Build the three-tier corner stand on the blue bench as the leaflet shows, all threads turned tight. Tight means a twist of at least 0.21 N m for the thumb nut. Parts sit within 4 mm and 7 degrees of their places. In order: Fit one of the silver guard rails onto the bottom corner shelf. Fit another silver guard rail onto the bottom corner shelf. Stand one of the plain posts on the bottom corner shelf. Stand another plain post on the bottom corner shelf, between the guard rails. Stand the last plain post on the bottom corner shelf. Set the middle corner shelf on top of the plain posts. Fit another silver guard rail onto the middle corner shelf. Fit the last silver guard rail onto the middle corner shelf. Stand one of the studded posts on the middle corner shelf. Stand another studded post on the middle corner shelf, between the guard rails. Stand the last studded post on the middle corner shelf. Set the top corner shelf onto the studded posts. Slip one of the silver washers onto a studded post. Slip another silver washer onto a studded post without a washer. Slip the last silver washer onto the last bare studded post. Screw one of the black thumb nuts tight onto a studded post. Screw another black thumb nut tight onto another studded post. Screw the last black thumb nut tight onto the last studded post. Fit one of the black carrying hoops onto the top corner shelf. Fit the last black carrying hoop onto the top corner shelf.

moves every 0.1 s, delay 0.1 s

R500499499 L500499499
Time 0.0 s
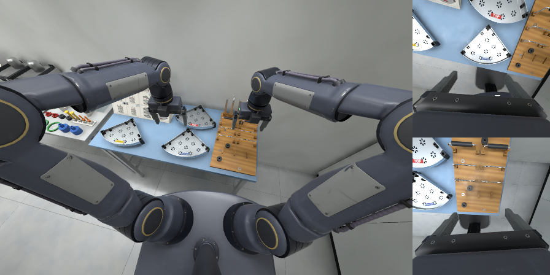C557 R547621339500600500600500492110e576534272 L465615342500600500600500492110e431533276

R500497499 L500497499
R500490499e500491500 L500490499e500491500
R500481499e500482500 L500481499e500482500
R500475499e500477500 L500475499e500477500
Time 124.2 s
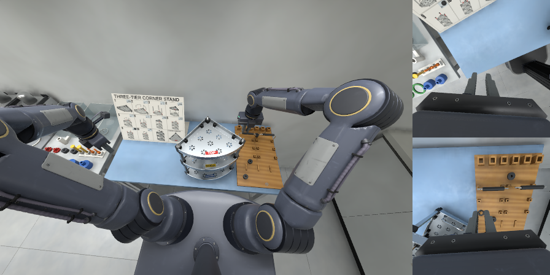C557 R554650359500600500600500499014e580549298 L390641324500600500582500443019e420535269

R467449492500491500500
R464453492500491500500
R460456491499490500500
R457458490500488500500
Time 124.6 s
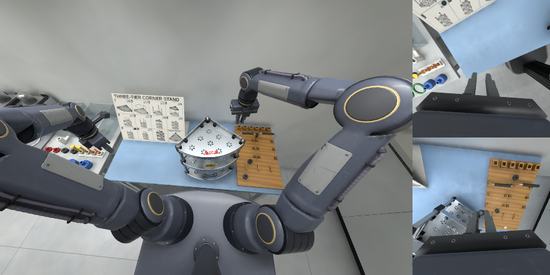C557 R541629356500600500599500511014e577543292 L390641324500600500582500443019e421535269

R456460490500488500500
R457461490500489501500
R456462490500489501500
R458467490500489500500
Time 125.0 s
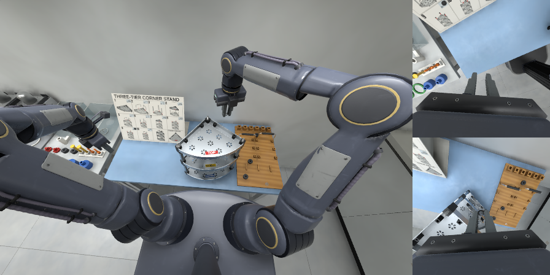C557 R522611352500600500596500527014e570541291 L390641324500600500582500443019e421535269

R462478491500490500500
R471492493500492500500
R484508495500495500500
R494516497
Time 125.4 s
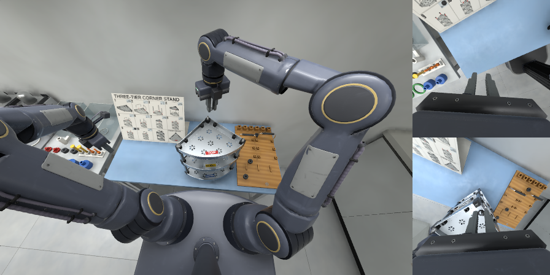C557 R506602349500600500591500541014e562541294 L390641324500600500582500443019e421535269

R500513498
R501505499
hold
hold
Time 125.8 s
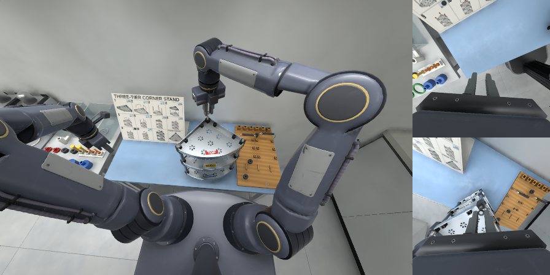C557 R504607349500600500590500543014e561542294 L390641324500600500582500443019e421535269

R501507499
R501514498
R501511498
hold
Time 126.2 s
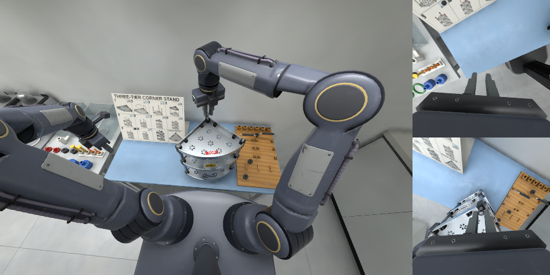C557 R504610349500600500590500543014e561542295 L390641324500600500582500443019e421535269

hold
R502504499
R502508499
R501511499
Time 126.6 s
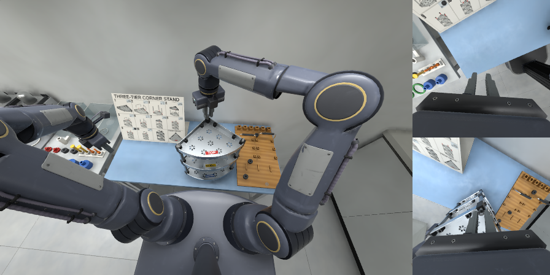C557 R504612349500600500591500543014e561542295 L390641324500600500582500443019e421535269

R500509499
R501506498
hold
hold
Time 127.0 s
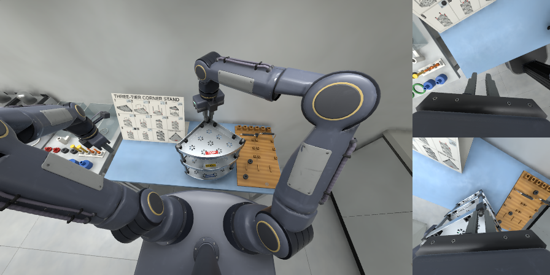C557 R504616348500600500591500543014e561543296 L390641324500600500582500443019e421535269

hold
R501499499500500500510
R501499499500500500508
hold
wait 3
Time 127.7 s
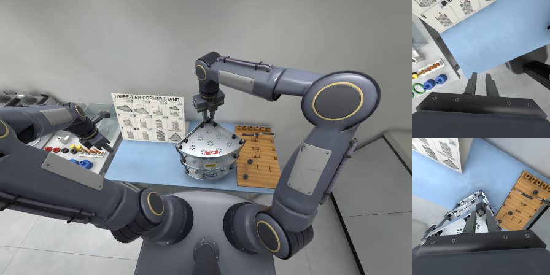C557 R505615348500600500591500542022e561543296 L390641324500600500582500443019e421535269

R501491499
R501475499
R507463495500499500500
R517460489500498500500e514492485
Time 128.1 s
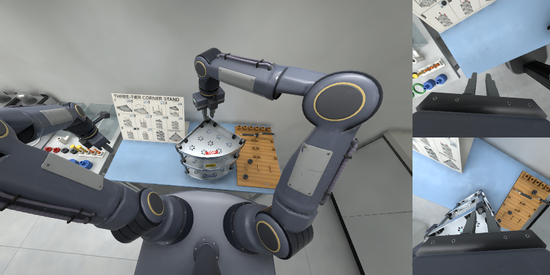C557 R504611348500600500591500542022e561542295 L390641324500600500582500443019e421535269

R530469481500497500500
R542485474500496500500
R550498469500496500500
R551507468500496500500
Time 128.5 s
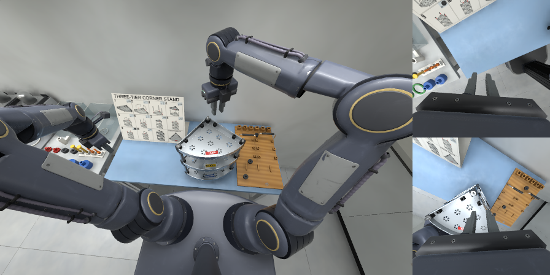C557 R516599342500600500589500546022e570538285 L390641324500600500582500443019e421535269

R551511468500496500500
R551513468499495500500
R549513468499495500500
R549513469500496499500
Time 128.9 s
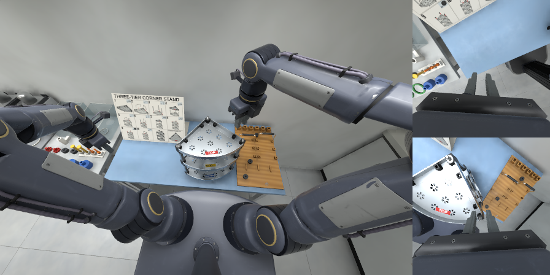C557 R537603328500600500585500552022e581534264 L390641324500600500582500443019e420535269

R550516468500496499500
R548520470500496500500
R546526471499496500500
R542531473500496499500
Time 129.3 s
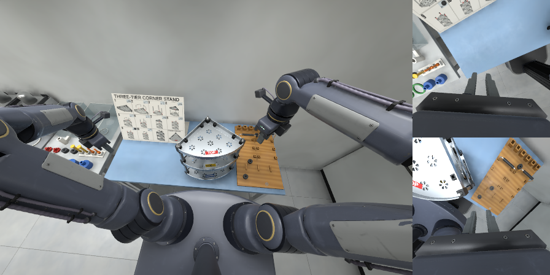C557 R557610316500600500582500557022e583533244 L390641324500600500582500443019e420535269

R539538476500496499500
R535543478500497500500
R530548481500497500500
R526551483
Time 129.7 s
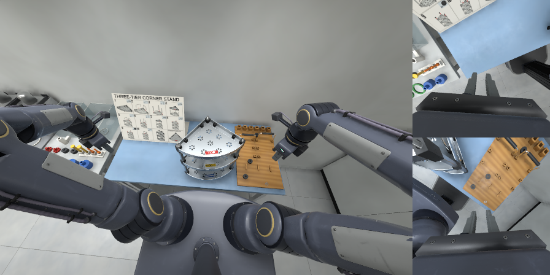C557 R573626306499600500579500561022e580533236 L390641324500600500582500443019e420535269

R520553487500498499500
R517556489
R513557492500499500500
R509559494500499500500
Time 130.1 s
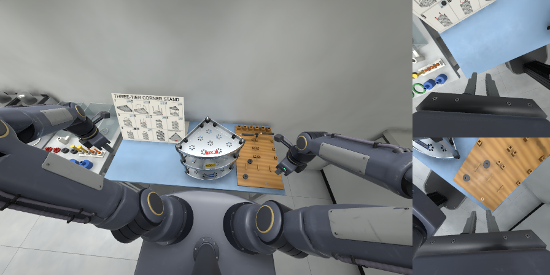C557 R583649300500600500577500564022e583533247 L390641324500600500582500443019e420535269

R506558496
R504554498
R502548498
R500537500
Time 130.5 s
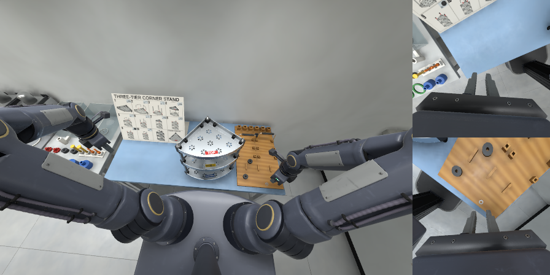C557 R586673298500600499576501565022e592541273 L390641324500600500582500443019e420535269

R500521500
R500509499
hold
hold
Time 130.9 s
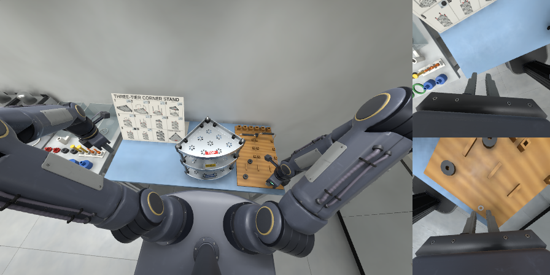C557 R586684298500600500576500565022e590548289 L390641324500600500582500443019e420535269

hold
hold
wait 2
R499500500
hold
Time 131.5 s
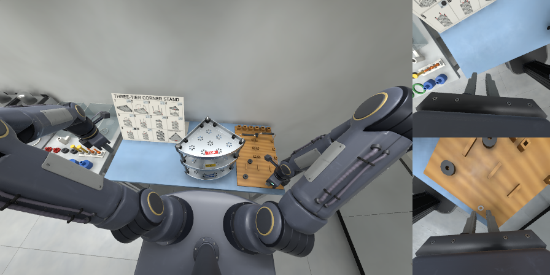C557 R586684298500600500576500564022e590548290 L390641324500600500582500443019e420535269

hold
hold
R500513499
R499525499
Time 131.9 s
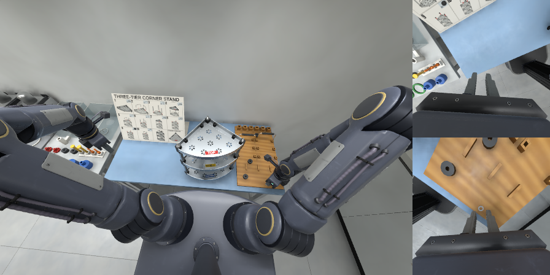C557 R585684298500600500577500564022e589548290 L390641324500600500582500443019e420535269

R499524500
R500513500
R501505498
R501502498500500500478
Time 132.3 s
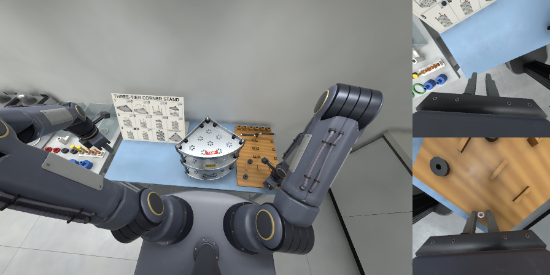C557 R585693298500600500576500564022e581556305 L390641324500600500582500443019e421535269

R501502498500500500500
hold
hold
hold
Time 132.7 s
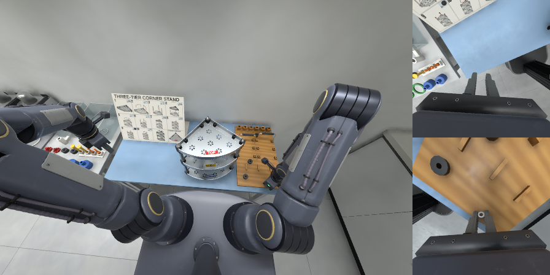C557 R585693298500600500576500565014e581556306 L390641324500600500582500443019e421535269

hold
R500499500
R499484500
R499464500
R500447500500501500500e536458410
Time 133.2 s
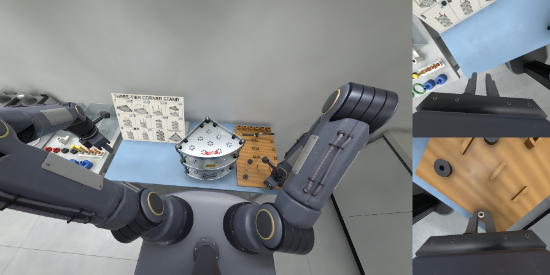C557 R585688298500600500576500564014e583553301 L390641324500600500582500443019e420535268

R499438501
R491436502500502500500
R487437505500503500500
R482437507500504501500
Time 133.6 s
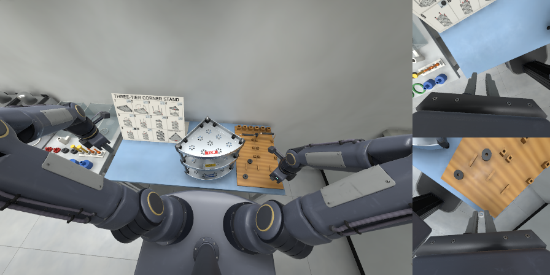C557 R583663300501600501578499562014e589537266 L390641324500600500582500443019e420535269

R479441508499505501500
R475442511499506501500
R471444514500507501500
R466447516500509501500
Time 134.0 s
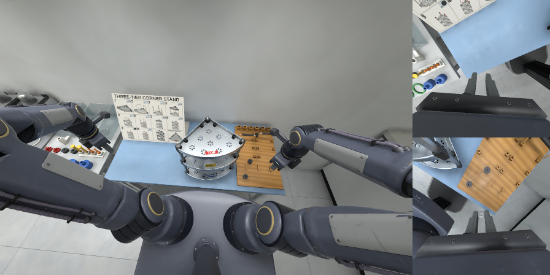C557 R574638304501600500583499556014e582532243 L390641324500600500582500443019e420535269

R462450517500510501500
R460453518500511501500
R458455519500511501500
R458457519499511501500
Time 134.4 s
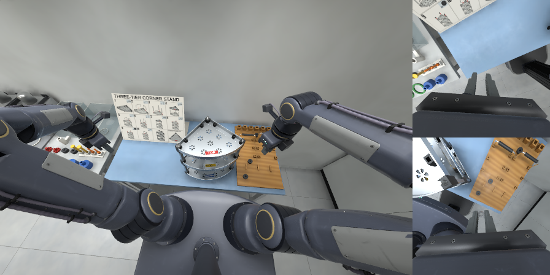C557 R558617311501600501590499543014e582533240 L390641324500600500582500443019e420535269

R458460519499511501500
R462471517500510501500
R469485514500508500500
R481504509500505500500
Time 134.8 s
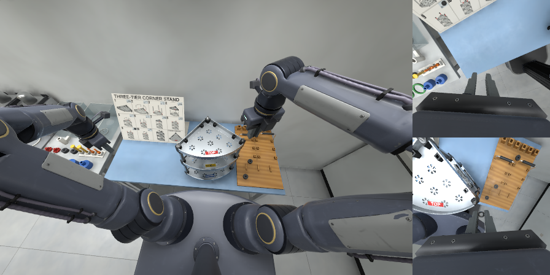C557 R542603319500600500596500529014e583533251 L390641324500600500582500443019e421535269

R491516504
R498514500
hold
hold
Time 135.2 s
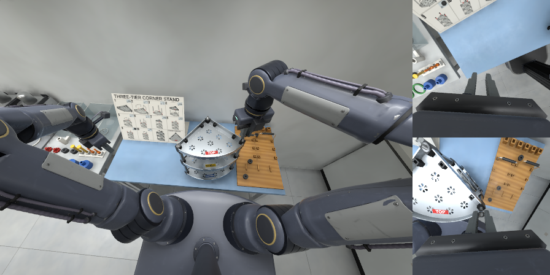C557 R538607321500600500596500526014e582533258 L390641324500600500582500443019e420535269

hold
R501508499
R501515499
R500512499
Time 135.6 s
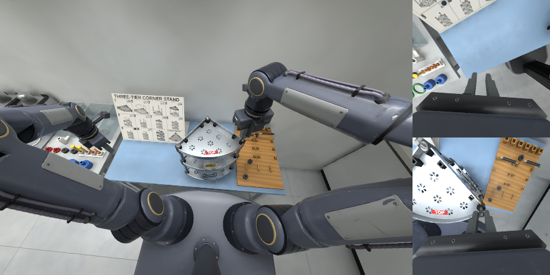C557 R539609321500600500596500526014e582533258 L390641324500600500582500443019e421535269

hold
R500500498
hold
hold
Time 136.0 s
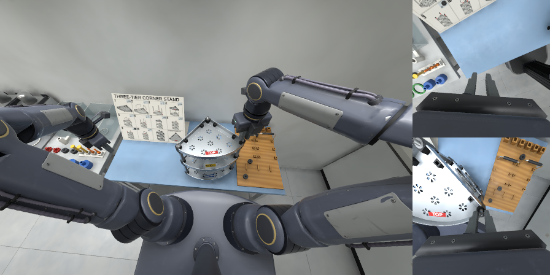C557 R538611321500600500596500526014e582533259 L390641324500600500582500443019e421535269

R501500499
R501501499
R501504498
R501507498
R501509499
